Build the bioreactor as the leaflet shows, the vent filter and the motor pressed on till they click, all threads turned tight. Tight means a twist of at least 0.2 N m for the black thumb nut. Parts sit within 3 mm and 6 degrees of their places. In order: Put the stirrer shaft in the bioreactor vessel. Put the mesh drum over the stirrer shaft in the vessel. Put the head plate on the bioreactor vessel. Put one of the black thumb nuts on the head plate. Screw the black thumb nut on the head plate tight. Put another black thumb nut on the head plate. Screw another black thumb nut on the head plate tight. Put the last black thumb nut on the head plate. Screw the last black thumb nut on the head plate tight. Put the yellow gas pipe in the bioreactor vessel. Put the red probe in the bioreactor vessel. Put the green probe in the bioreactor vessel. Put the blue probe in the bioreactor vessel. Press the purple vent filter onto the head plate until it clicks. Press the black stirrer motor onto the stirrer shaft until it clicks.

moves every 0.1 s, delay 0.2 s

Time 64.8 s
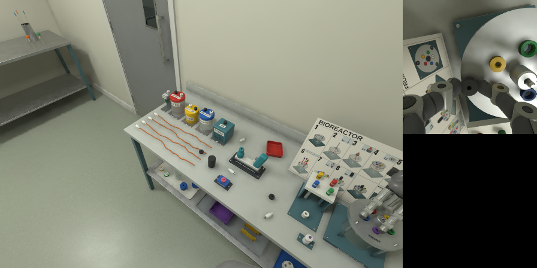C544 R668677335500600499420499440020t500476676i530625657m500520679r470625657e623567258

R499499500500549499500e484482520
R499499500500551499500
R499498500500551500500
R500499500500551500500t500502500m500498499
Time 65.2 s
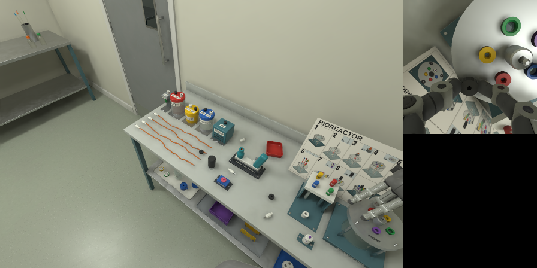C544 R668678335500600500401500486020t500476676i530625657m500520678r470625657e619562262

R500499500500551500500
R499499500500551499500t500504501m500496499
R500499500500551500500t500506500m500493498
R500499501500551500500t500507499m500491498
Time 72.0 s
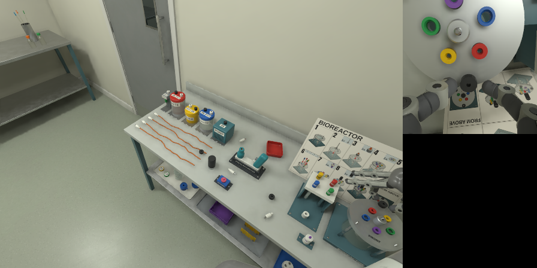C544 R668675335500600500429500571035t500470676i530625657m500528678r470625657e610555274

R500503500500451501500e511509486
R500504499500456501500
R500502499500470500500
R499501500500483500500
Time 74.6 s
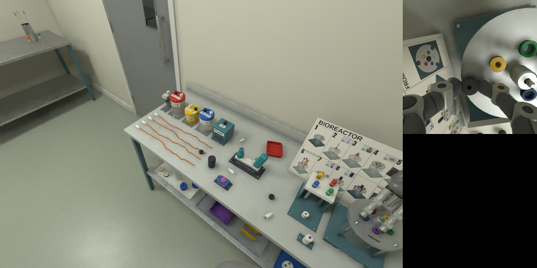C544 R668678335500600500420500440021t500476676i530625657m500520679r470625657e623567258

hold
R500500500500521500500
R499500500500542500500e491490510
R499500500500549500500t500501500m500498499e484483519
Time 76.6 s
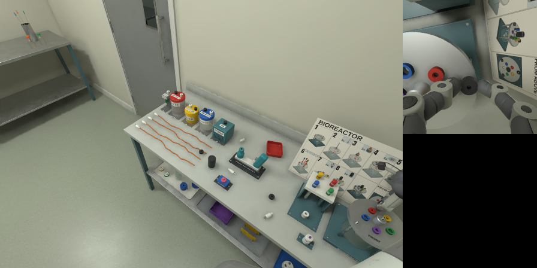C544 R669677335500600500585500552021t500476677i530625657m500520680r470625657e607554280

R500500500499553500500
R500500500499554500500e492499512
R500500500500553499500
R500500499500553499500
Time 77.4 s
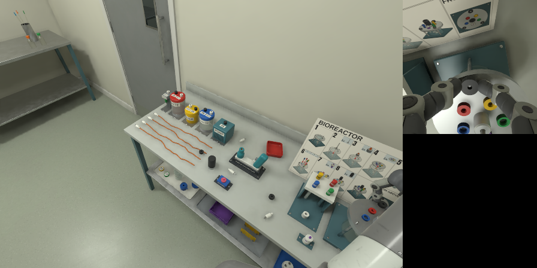C544 R668678335500600500544500410021t500477677i530625657m500521680r470625657e598553292

R500499500500555500500t500505497m500491496
R500499500500555500500t500506497m500489496
R499498501499556500500t500508498m500487497
R499498501499556500500
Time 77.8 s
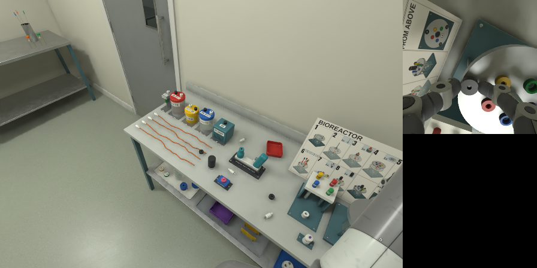C544 R668678335500600500461500408022t500476675i530625657m500521678r470625657e594554298

R500499500500551499500e490504514
R500499500500539499500t500503501m500497500
R500499500500527500500t500504501m500495499
R500499500500522500500t500506500m500494498
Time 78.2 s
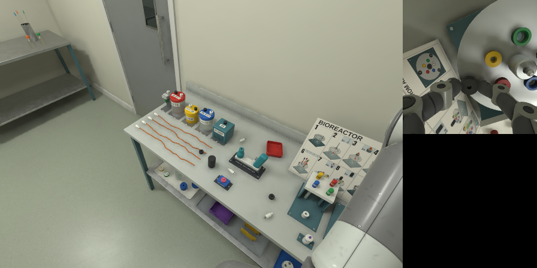C544 R668678335500600500407500464021t500476676i530625657m500520679r470625657e589557306

R499500500500522500500t500507499m500491497e488511520
R499500500500519500500t500508497m500489496e482518530
R499500501500510500500t500509496m500487495
hold
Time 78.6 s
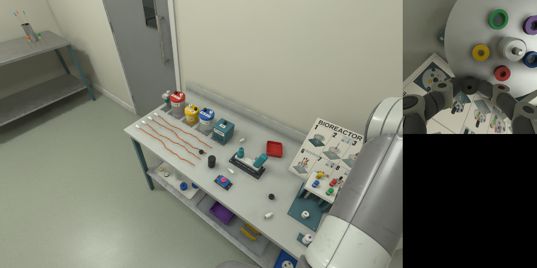C544 R668677335500600500400500500022t500476677i530625657m500521679r470625657e585559312

R499500500500500500500
Rt500501499m500498499
R499499500t500502498m500496498
Rt500502499m500497499
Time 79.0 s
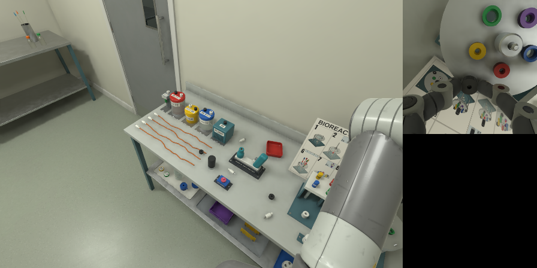C544 R668678335500600500400500506021t500476677i530625657m500520679r470625657e582562316

R500499500t500502500m500499500e498503504
R500498500500495500500t500501500m500501500e496504506
R500498500500479500500t500499500m500502500e500499500
R500498499500465500500t500497500m500503500
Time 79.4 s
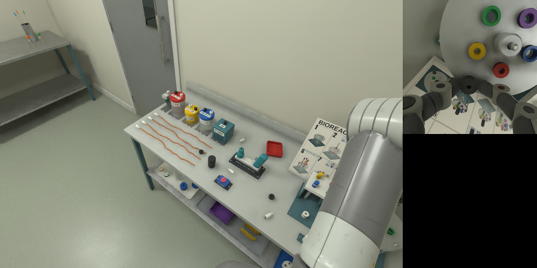C544 R668677335500600500400500504023t500474677i530625657m500521679r470625657e582563317

R500498499500458500500t500495500m500506500
R500498499500451500500
R500497500500445500500t500498499
R500497499500444500500
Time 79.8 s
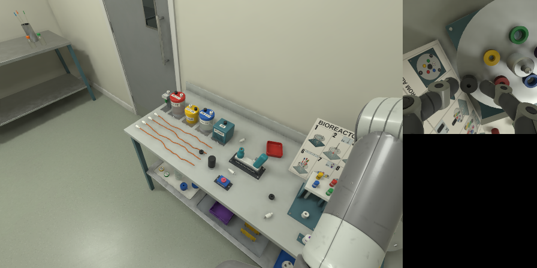C544 R668677335500600500413500451031t500471677i530625657m500525679r470625657e584561314

R501497500500444500500m500501499
R500498500500444500500
R501499500500444500500
R500500500500444501500e513495480
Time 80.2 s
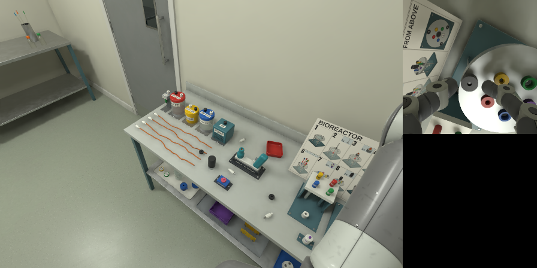C544 R668676335500600500482500402034t500470676i530625657m500528678r470625657e588556306

R500500500500445501500
R501500500501445500500
R500499500501445500500
R499500500500445501500
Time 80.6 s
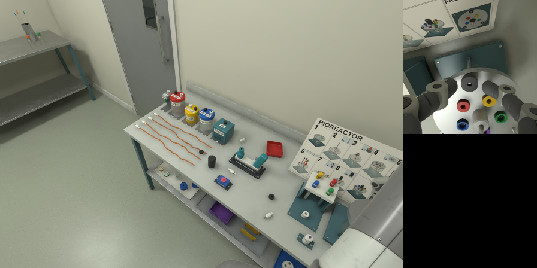C544 R669675335500600500571500430035t500470676i530625657m500528678r470625657e594553296

R500500500500446500500
R500500500500447500500
R500500500500447500500
R500500500500447500500
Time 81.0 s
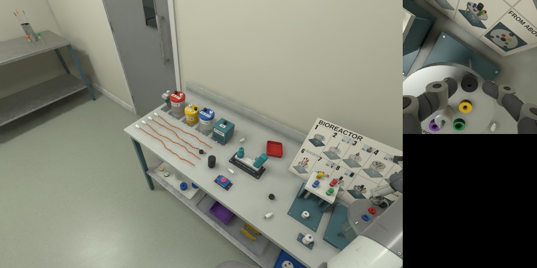C544 R668675335500600500600500497035t500470676i530625657m500528678r470625657e597553292

R500500500500447500500
R500500500500447501500
R500500500500447501500
R500500500500447500500e511502485
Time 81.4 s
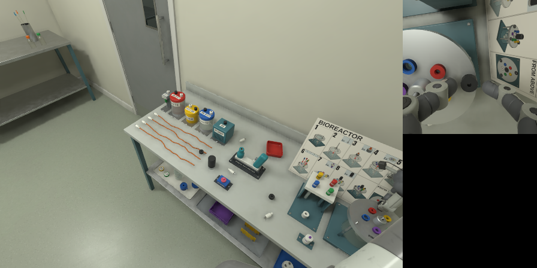C544 R669675335500600500562500579035t500470676i530625657m500528678r470625657e602553285

R499500500500447500500
R499500500500447500500
R499500500500447500500
R499500500500447500500
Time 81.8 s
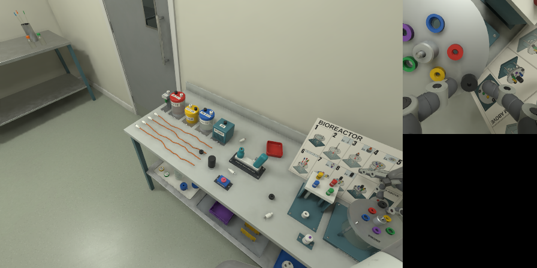C544 R668675335500600500494500600035t500470676i530625657m500528678r470625657e606553280

R500500500500447500500
R500500500500448500500
R500500500500449501500
R500501499500450501500
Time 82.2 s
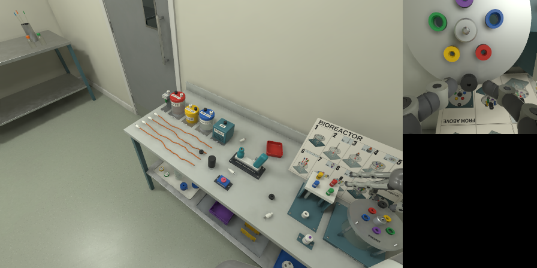C544 R668675335500600500422500563035t500470676i530625657m500528678r470625657e609555275

R500503499500451500500e512508485
R499504500500456500500
R500502500500470500500
R500501500500483500500
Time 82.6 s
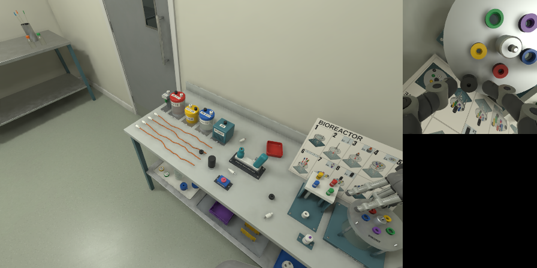C544 R668676335500600500400500491035t500470676i530625657m500528678r470625657e614557269

R500501500500488500500
R500501500500488500500
R500501500500488500500
R500501500500488500500e506505492
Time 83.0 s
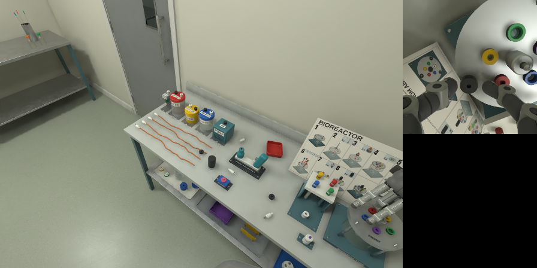C544 R668677335500600500407500463035t500470676i530625657m500528678r470625657e616559267

R500501500500488500500e509508488
R499502499500488500500e516516481
R499501500500489500500e520521475
hold
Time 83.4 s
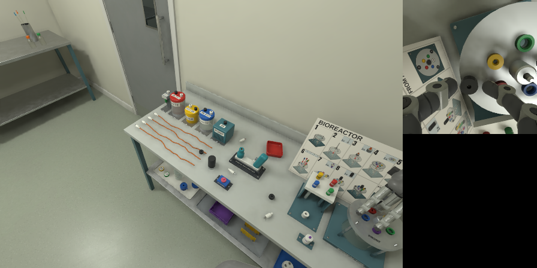C544 R668677335500600500416500446035t500470676i530625657m500528678r470625657e618561264

R501500500
R500500501
hold
Rt500507500m500491500
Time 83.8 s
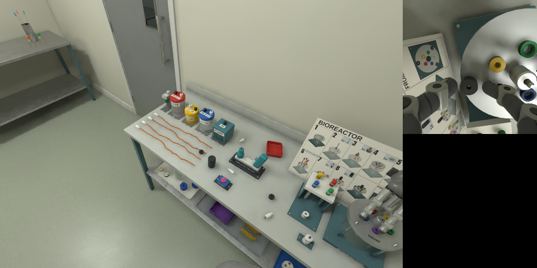C544 R668678335500600500420500440035t500470676i530625657m500528678r470625657e623567257

hold
Rm500492500
hold
Rt500504500m500495500
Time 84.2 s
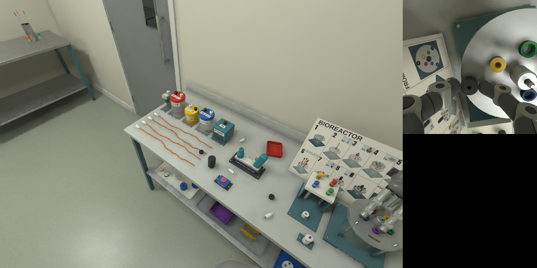C544 R668677335500600500420500440023t500475676i530625657m500521678r470625657e623567257

Rt500506499m500493499
Rt500508499m500491499
Rt500509498m500489498
Rt500509497m500488496
Rt500510496m500487495
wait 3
R499500500500521500500
R499500500500542500500e492491510
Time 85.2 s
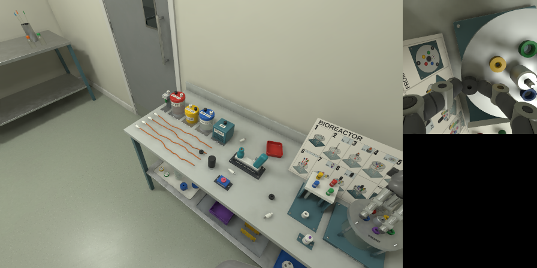C544 R668677335500600500420500440020t500477676i530625657m500520679r470625657e623567258

R499500500500549500500e484483519
R499500501500550499500
R499500501500551499500
R500500500500551500500
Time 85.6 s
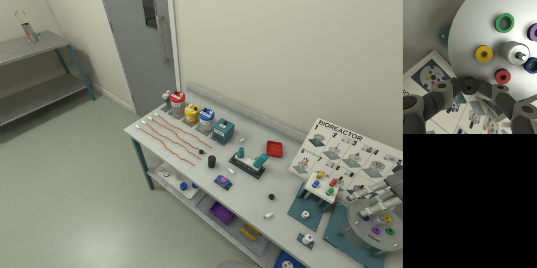C544 R668677335500600500400500496020t500476676i530625657m500520679r470625657e619563262

R500500501500551500500
R500500501500551500500
R500500500500551500500
R500500500500551499500
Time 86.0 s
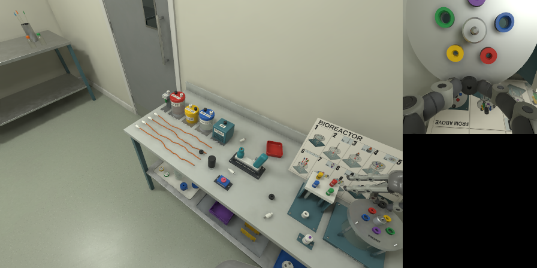C544 R668677335500600500427500569020t500476676i530625657m500520679r470625657e615559268

R500500501500551499500
R500500500500552500500
R500500500500553500500e493497510
R500499500500553500500
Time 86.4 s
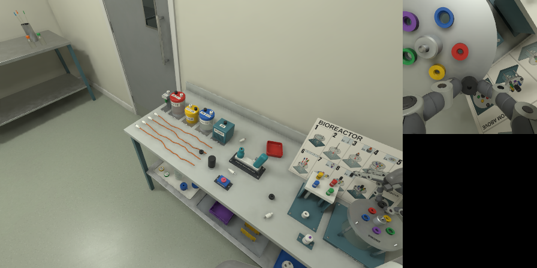C544 R668677335500600500499500600020t500477676i530625657m500520679r470625657e611556273

R500499500500553500500
R500500500500553500500
R500500500500553500500
R500500500499553500500
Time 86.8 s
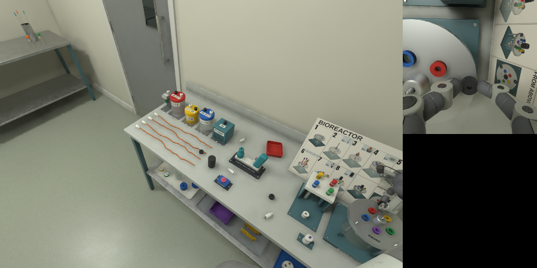C544 R668677335500600500573500569020t500477676i530625657m500520679r470625657e608555278

R500499500499553500500e492498512
R500499500500553499500
R500500500500554499500
R500500500500553500500
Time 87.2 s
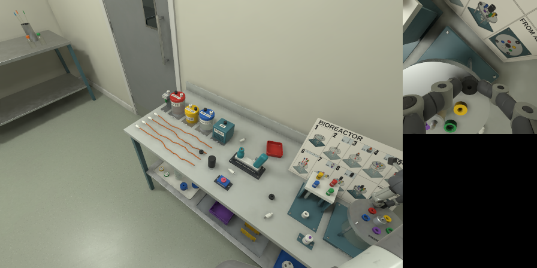C544 R668678335500600500598500482020t500477676i530625657m500520679r470625657e603554286

R499500500500553500500
R499499500500553500500
R499499500500553500500e492501511
R499500500500554500500
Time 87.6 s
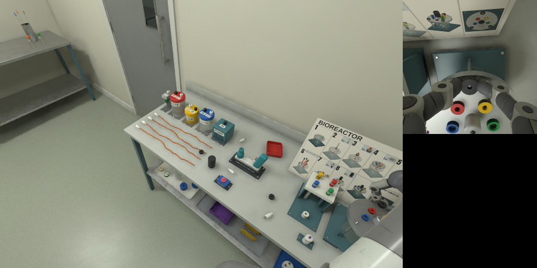C544 R668678335500600500562500421020t500477676i530625657m500520679r470625657e599553291

R499499500500555500500
R499499500500556500500
R499500500500556500500
R499499500500555500500e490504515
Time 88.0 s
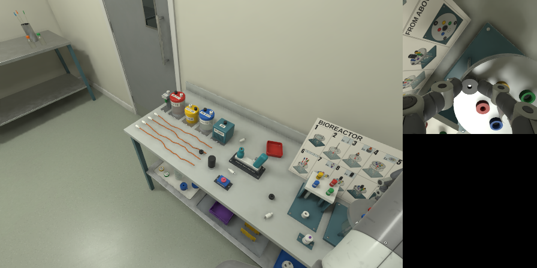C544 R668677335500600500482500402020t500477676i530625657m500520679r470625657e595554297

R499499500500556500500
R500499499499552500500t500501499m500497498
R501500499499539500500m500496497
R501500499499527500500t500502499m500495497
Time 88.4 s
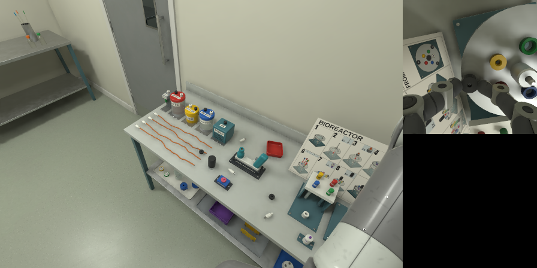C544 R668677335500600500414500450020t500477676i530625657m500520679r470625657e590556304

R500500498500523500500t500504499m500493497
R499501498500522500500t500506498m500492497e488508517
R500500500500519500500t500508498m500490497e483516527
R500500501500510499500
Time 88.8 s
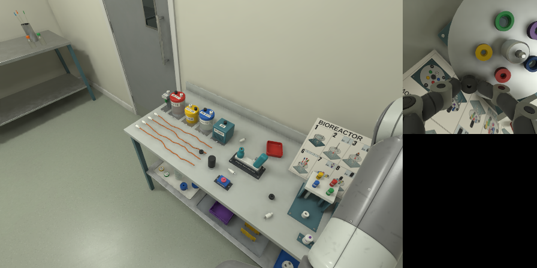C544 R668677335499600500400500492021t500475676i530625657m500520678r470625657e587558309

Rt500502500m500498501
R500499499500500500500t500503500m500497501
Rt500505499m500495500
Rt500507498m500493499
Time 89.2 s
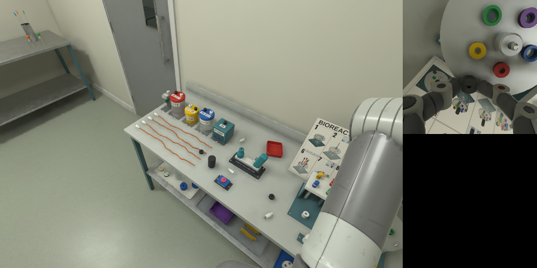C544 R668677335500600500400500505022t500475676i530625657m500521679r470625657e582562316

Rt500504499m500495499
Rt500501500m500499500e497504505
R499499500500495500500t500498500m500501500e496505507
R500499500500479500500t500497500m500503500
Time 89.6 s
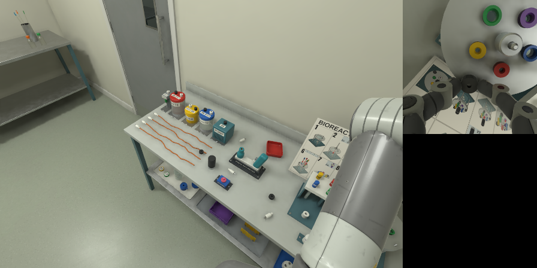C544 R668677335500600500400500505022t500476677i530625657m500521680r470625657e582562316

R500499499500464500500t500496500m500504500
R500497499500457500500t500495499m500507499
R500497500500454500500t500496499
R501497500499453501500t500498499
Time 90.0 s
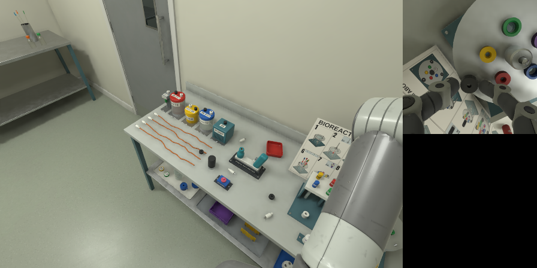C544 R668677335500600500406500467029t500472677i530625657m500524680r470625657e583562315

R501497500498453502500m500501499
R500500500497453502500t500501500
R500503501496453502500
R500505501496453501500
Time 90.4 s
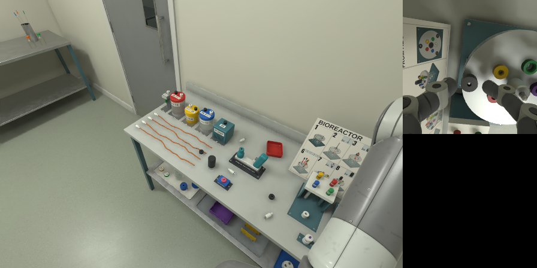C544 R668676335499600496461496408035t500469676i530625657m500528678r470625657e588558308

R500506500497456500500
R499503500498472500500
R500500500499491500500
R500500500500499500500
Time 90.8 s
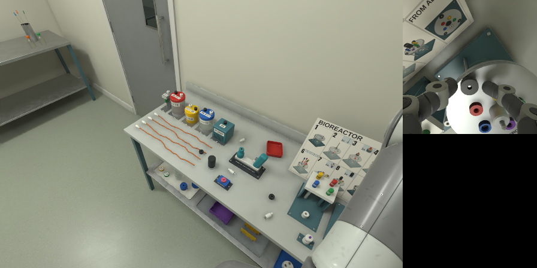C544 R668678335502600492518491402034t500470676i530625657m500528678r470625657e590558307

hold
R500500500t500504500m500497500
Rt500505500m500495500
R500501500t500505500
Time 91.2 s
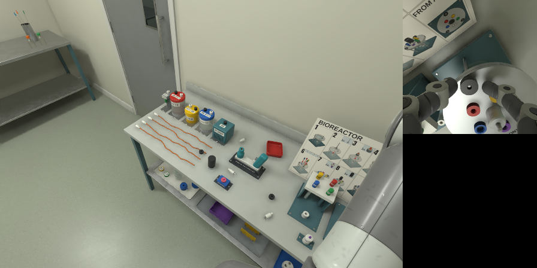C544 R668678335502600491522491403034t500470676i530625657m500528678r470625657e590558306

R500501499t500505500m500495500
Rt500505500m500495500
Rt500501500m500495500
Rt500507498i500498501m500491497r500499501
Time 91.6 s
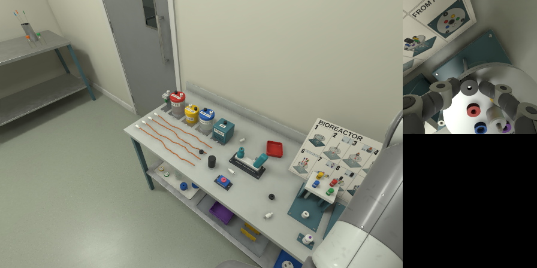C544 R668678335502600491521491403022t500476676i530625657m500521678r470625657e590558306

Rt500516493i500495504m500477490r500495504
Rt500523490i500493506m500469484r500491507
Ri500504496m500471486r500503497
Rt500521491
hold
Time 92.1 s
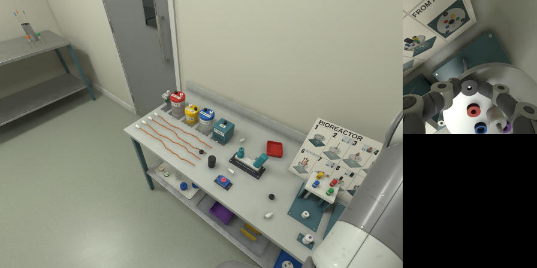C544 R668678335502600491521491403019t500477676i530621660m500519677r470620661e590558306

Rm500471486
hold
hold
hold
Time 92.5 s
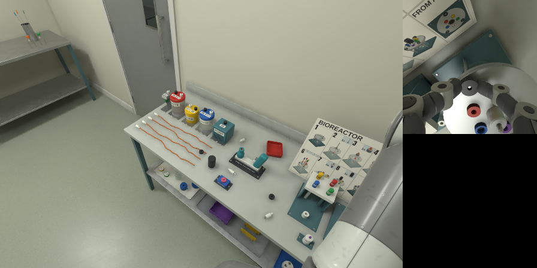C544 R668678335502600491521491403019t500477675i530626655m500519677r470626656e590558306

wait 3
R500499499500524500500
R500499499500544500500
R501499500500532500500
R501499500500512500500
hold
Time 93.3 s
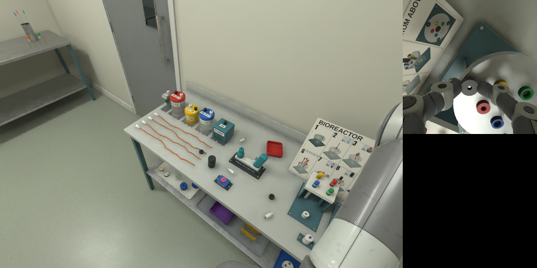C544 R668678335498600492483491402019t500477675i530626655m500519677r470626656e589560309

hold
R500499499500514500500
R500499499500525500500
R500500500499518500500
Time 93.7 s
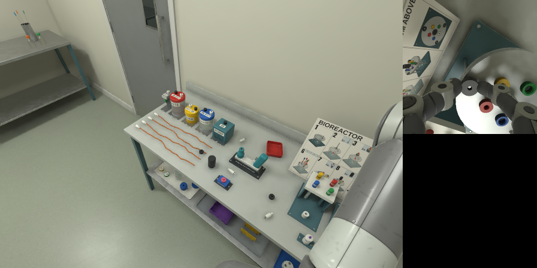C544 R668678335498600492476492403019t500477675i530626655m500520677r470626656e590561310

R500499500499507500500
hold
hold
R500499499500515500500e501500500
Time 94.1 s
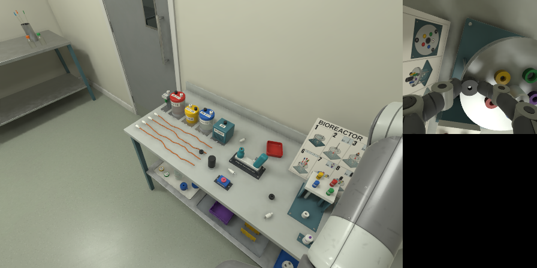C544 R668678335496600492457491410019t500477675i530626655m500520677r470626656e589562312

R500499499500526500500
R501499499500519500500
hold
R502499498500502499500
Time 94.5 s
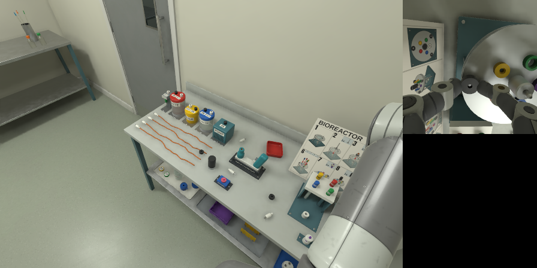C544 R668678335494600493438491422019t500478675i530626655m500520677r470626656e589563312

hold
hold
Rt500516494m500477490
R502498497t500505498m500492497
Rt500499500m500501500
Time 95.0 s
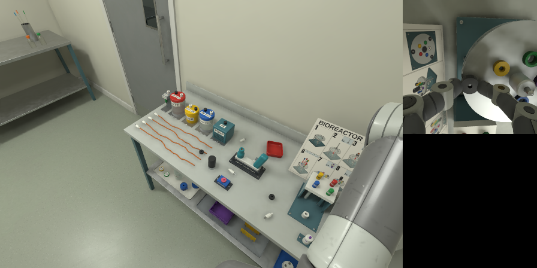C544 R668678335494600494435491424019t500478675i530626655m500520677r470626656e589563313

R502496498t500498500m500502500
R501488499t500497500m500503500
R499479500500499500500t500496500m500503500
R494467502500492500500t500496500i500499501m500505500r500499501
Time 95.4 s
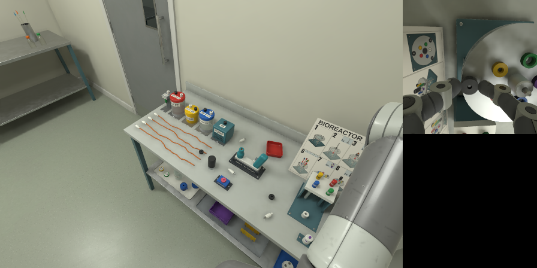C544 R669676335495600493435492424024t500475676i530626655m500522678r470626656e588562312

R488459503500484500500
R476456507500477500500t500498500
R465457511500471500500i500499501
R456462514500468500500
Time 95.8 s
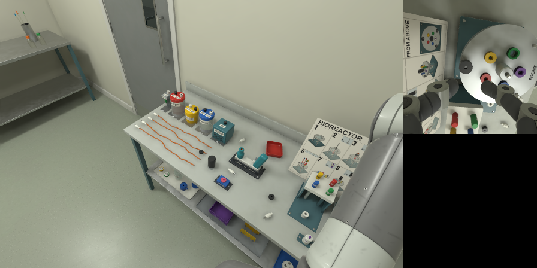C544 R665662336496600493449492414032t500471676i530625656m500526678r470625656e584556309

R451469515501465501500
R447477516501463501500
R445484516500462501500
R444491517500460501500
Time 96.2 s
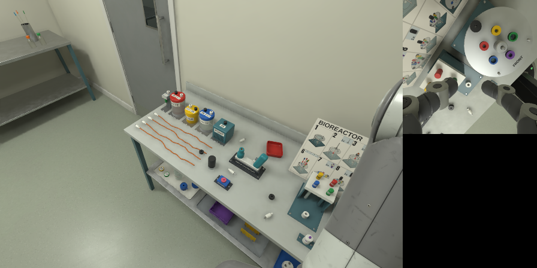C544 R645646342500600494498494400033t500471676i530625656m500527678r470625657e570542298

R443497518501459501500
R444505517501458501500
R445513516500458501500
R448522516500458502500
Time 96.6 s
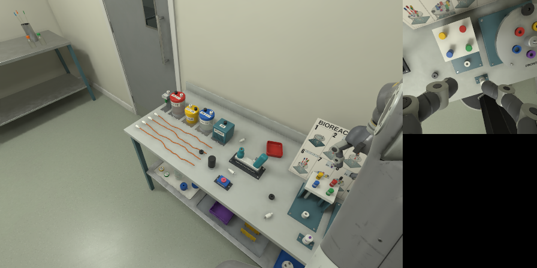C544 R620643350503600496557495418033t500471676i530625656m500527678r470625657e558533287

R452529515501459502500
R457537513501460502500
R463543511500460502500
R470549510500462502500
